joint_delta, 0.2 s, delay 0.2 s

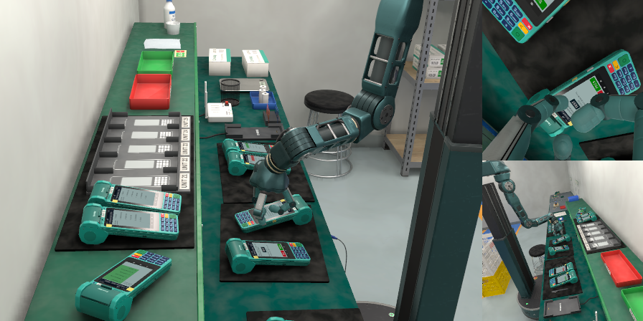R joints -43 4 88 -40 -84 -87, 389 188 104, 10 9 -99, -69 72 0, 10, tips 0 -1 153, 17 10 113, -17 10 113. Torso joints 813. Base. Camera 385 1474 906, 4 -89 -44, -100 -6 3

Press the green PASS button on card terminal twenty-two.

R608494475449476418499t500500500i500500500m500500500
